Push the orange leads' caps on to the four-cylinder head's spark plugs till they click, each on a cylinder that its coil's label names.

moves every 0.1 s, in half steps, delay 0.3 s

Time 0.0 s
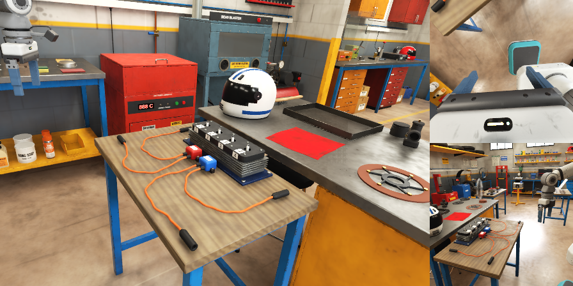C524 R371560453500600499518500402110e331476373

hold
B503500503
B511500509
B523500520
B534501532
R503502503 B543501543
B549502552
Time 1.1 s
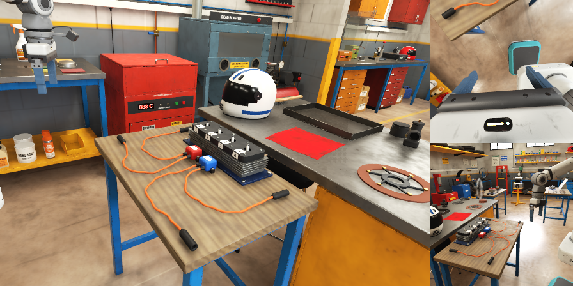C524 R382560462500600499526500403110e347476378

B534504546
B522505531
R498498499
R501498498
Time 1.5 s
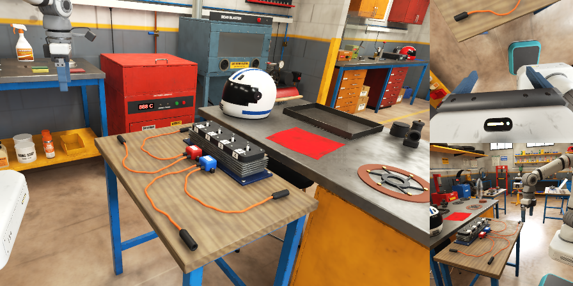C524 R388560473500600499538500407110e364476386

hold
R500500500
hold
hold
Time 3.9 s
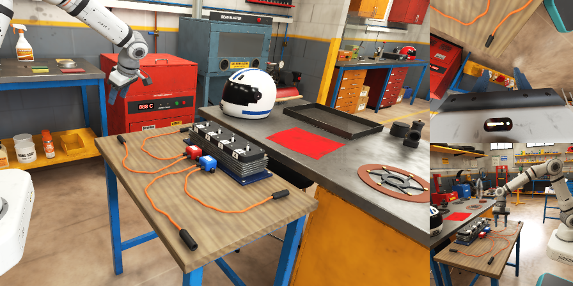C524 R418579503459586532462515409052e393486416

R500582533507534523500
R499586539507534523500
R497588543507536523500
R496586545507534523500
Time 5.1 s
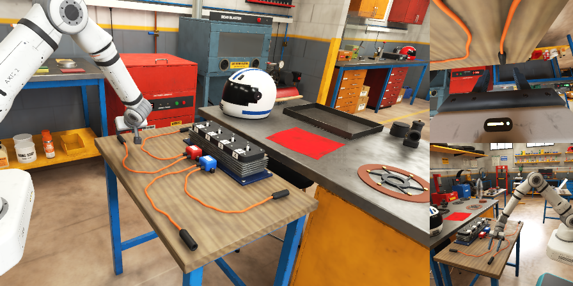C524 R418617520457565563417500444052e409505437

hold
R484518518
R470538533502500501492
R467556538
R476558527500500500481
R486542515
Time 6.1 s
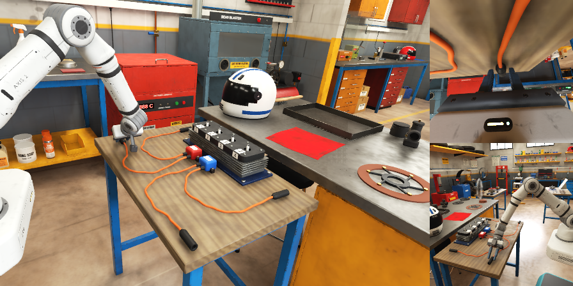C524 R412629527457564563417500444029e409513446

hold
R507476497499500497500
R516450493497498493500
R536422487491492485500
R555416480486488477500
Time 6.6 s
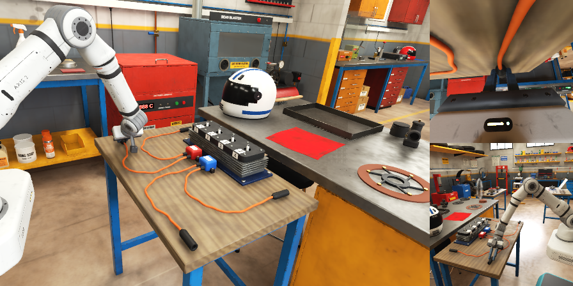C524 R412629527457564563417500444020e410514447

R574416475483486471500
R581420473481484467500
R586424471481484467500
R589426471481484467500
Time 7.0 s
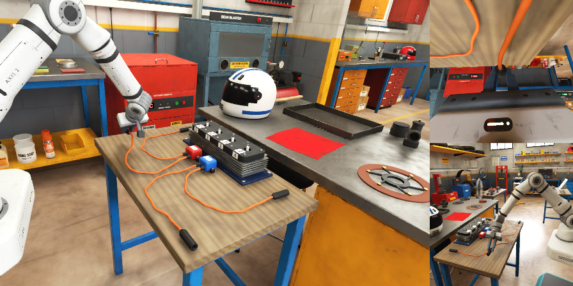C524 R420615524461573557421505439020e407505439

R593428468481484467500
R596428468481484467500
R596430468481484467500
R597432466481484467500
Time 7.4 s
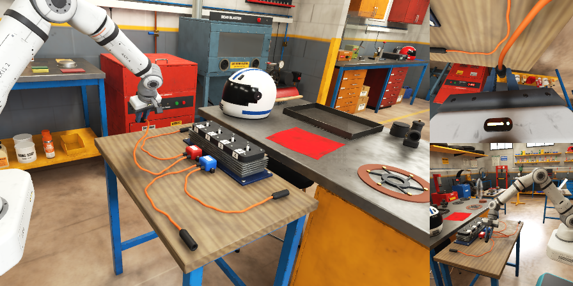C524 R437600518474586543430514430020e406498431

R597436466481484467500
R599442465481484467500
R603450463481484467500
R606456462481484467500
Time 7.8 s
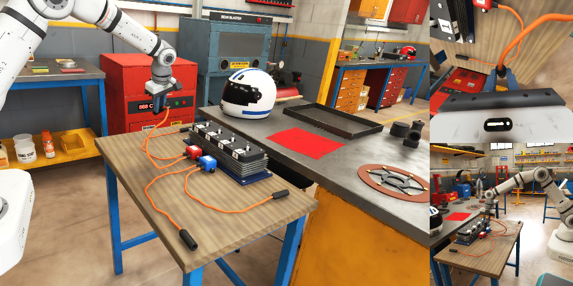C524 R457586512490595529442518420020e407496428

R609466462481484467500
R612478464479484466500
R615490463479484466500
R618500463481484467500
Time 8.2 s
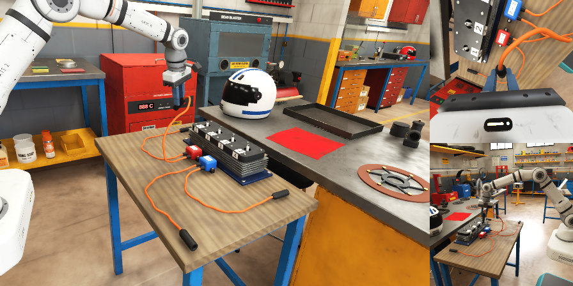C524 R477576504509598516456519412020e410498427

R619510461481484467500
R618520463481484467500
R614530465482484468500
R611538465482484468500
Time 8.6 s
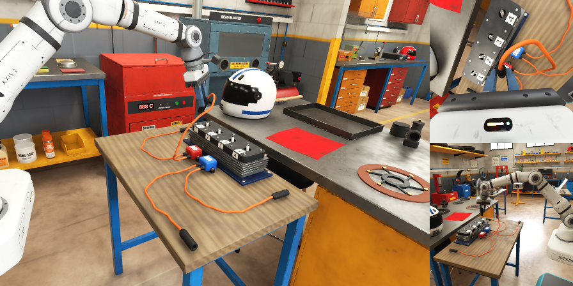C524 R500574497530595505469515406020e416503429

R611544465482484468500
R603548470482484468500
R586546476485486472500
R560540483489490479500
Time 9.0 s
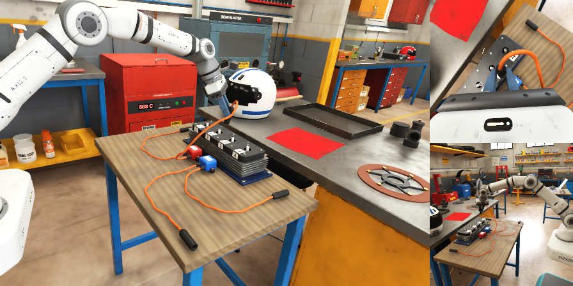C524 R523580489549587498482508402020e424510430

R534528491493494489500
R515516495
hold
R500502500
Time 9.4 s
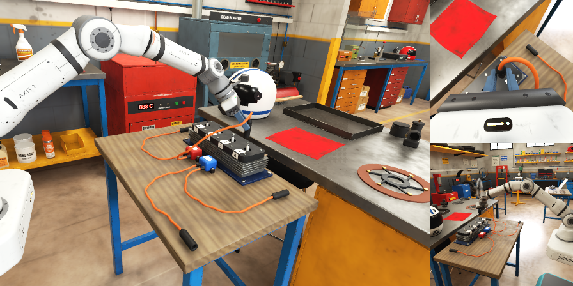C524 R539589484563577495491501400020e431517431

R500500500500498500500
hold
hold
hold
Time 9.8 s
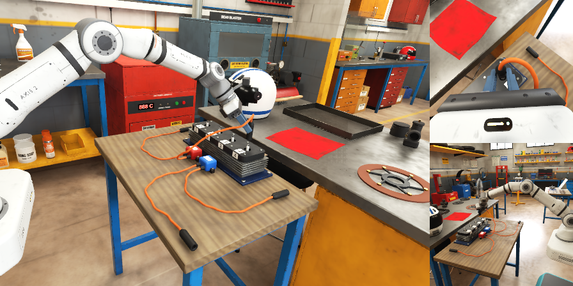C524 R540590484564577495492500400020e432519432

R499514502
R499530502499500502500
R500538500
R500534500
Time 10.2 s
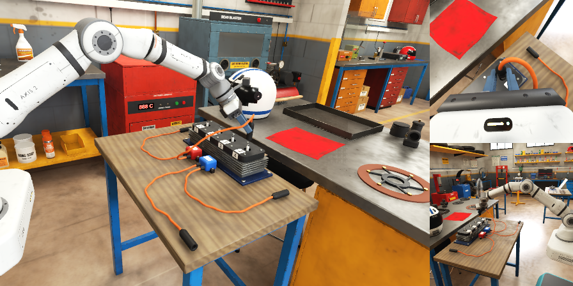C524 R540591484564577495492500400020e432519431

R498534499
R498540499
R500542500
R500540500
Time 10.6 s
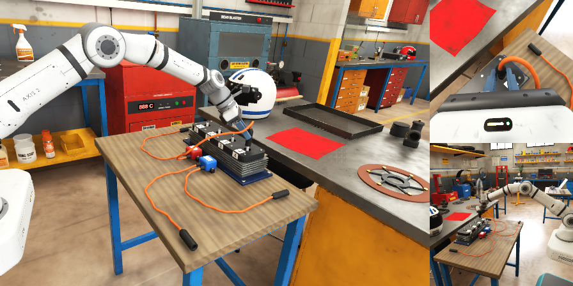C524 R540598484563577495492500400020e434521432

R500538500
R500540500
R500534500
hold
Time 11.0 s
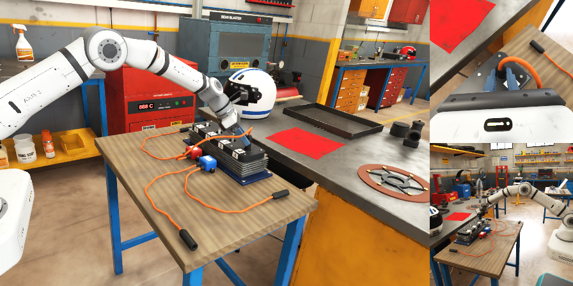C524 R540603484564576495492500400020e435523433

R500510500
R500498500
R500496500
hold
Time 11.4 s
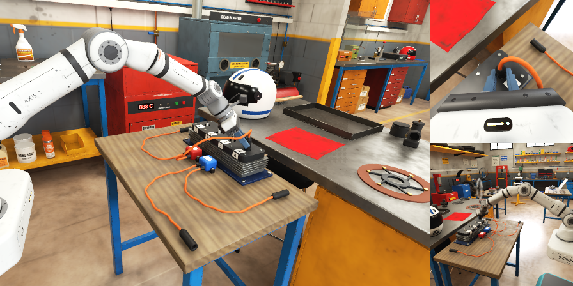C524 R540605484565576495492500400020e435524434

hold
hold
R498496499500500500515
hold
hold
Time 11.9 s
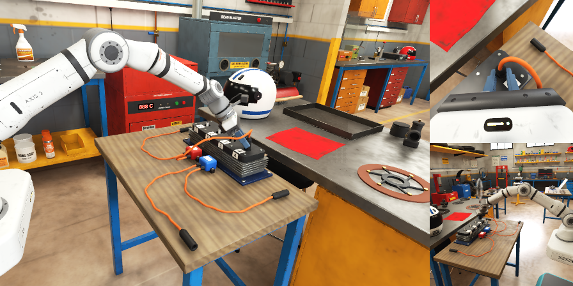C524 R540605484563577495492499400020e435524434

hold
R497498501500500500516
R486482500
R472464504500502500500
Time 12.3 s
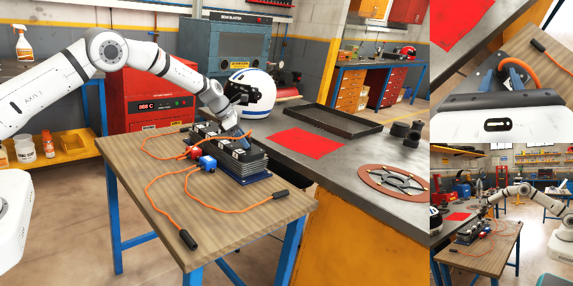C524 R540605484563577495492499400035e435524434

R455444505506506501500
R446434504512512503500
R448434501520518505500
R456442499524524508500
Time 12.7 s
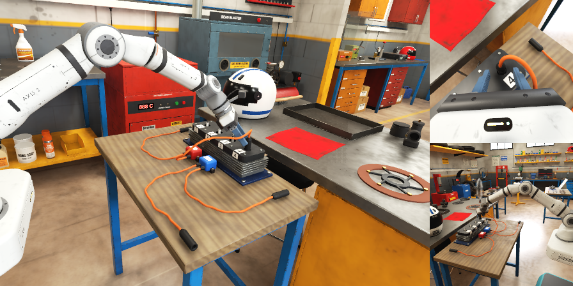C524 R537600485563577494491500400051e433521433

R466454498528528508500
R472460496528528508500
R474464493528528508500
R476466490528528508500
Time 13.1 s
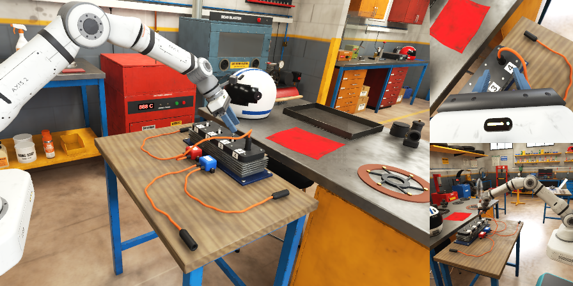C524 R527588485560580497478513403051e426511430

R481470486529528506500
R483472482529528506500
R487476480528528508500
R488478478528528508500
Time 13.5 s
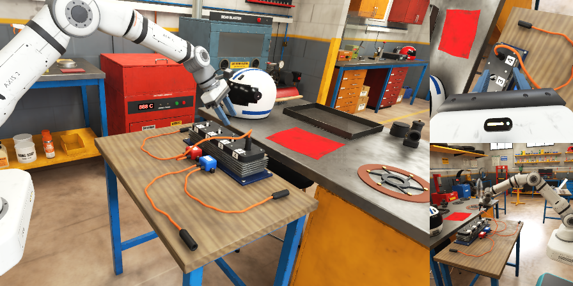C524 R522581484556583502459530414051e422504426

R491480476528528508500
R494484472529528506500
R497488470529528506500
R500494467528528508500
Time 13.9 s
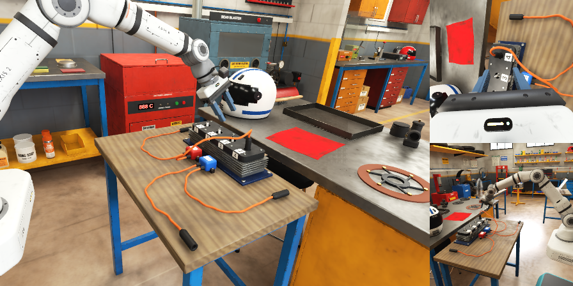C524 R519576480553584508441543431051e419499421

R504496467528528508500
R508500465528528508500
R512504462529528506500
R515506460529528506500
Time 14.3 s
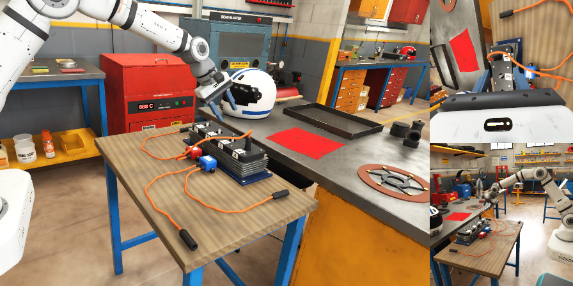C524 R519574474551585514428551454051e416495415

R518512459529528506500
R520516461528528508500
R523520460528528508500
R525526459529528506500
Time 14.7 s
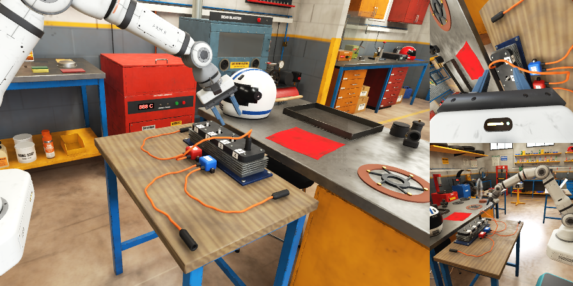C524 R522575466551583521419555480051e416493410

R530530460529528506500
R532532461529528506500
R535536463528526508500
R537538464526528507500
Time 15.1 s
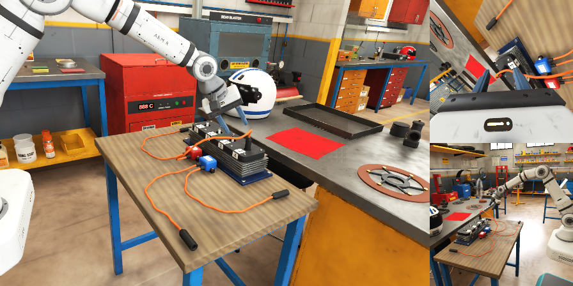C524 R526580458552581528415552507051e419493406

R540542466527528505500
R539546468529528506500
R540548470529528506500
R543548473529528506500
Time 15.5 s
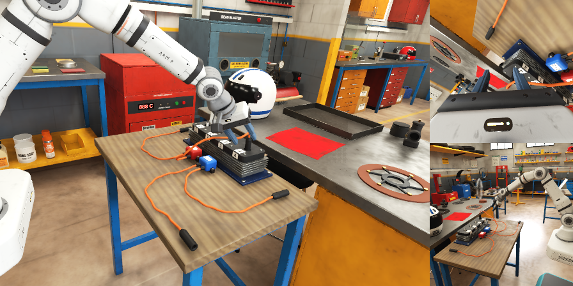C524 R534587451553578533416544533051e425496402

R543548477529528506500
R544550478529528506500
R542548481529528506500
R542548486529528506500
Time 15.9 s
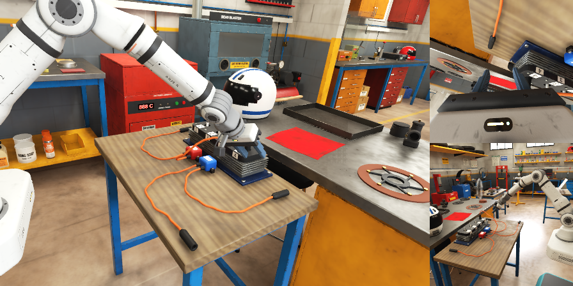C524 R542597445557573537423531556051e432502400

R542548489529528506500
R540550492526528507500
R541548495523524505500
R535542501517518503500
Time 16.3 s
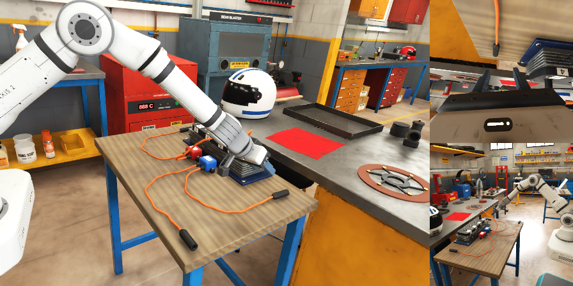C524 R550607441561568540435514575051e441510399

R523530500511510502500
R511516502
hold
R502500501
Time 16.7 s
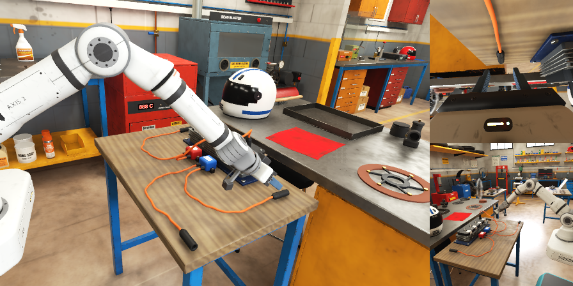C524 R558617441565565540447501585051e448519400

hold
hold
hold
hold
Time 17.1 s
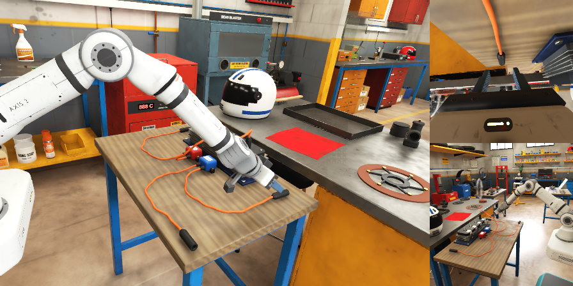C524 R559618441565564540447500585051e450522400

hold
R497498501
hold
hold
R500498500
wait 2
R517518511
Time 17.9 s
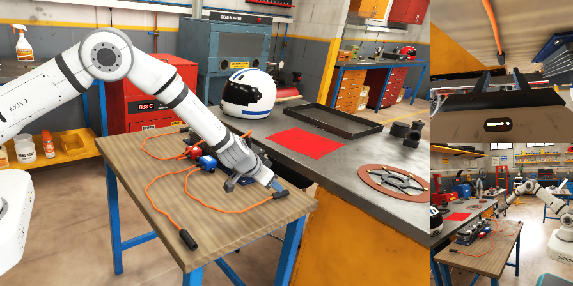C524 R559618441565564540447500585051e450521400

R531538522500502500492
R536556525
R528554520500500500481
R515536510
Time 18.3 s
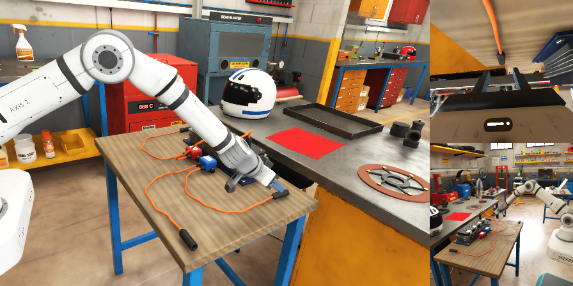C524 R561619442565564540447500585051e450523400

R507520504500500500460
R502506501
hold
hold
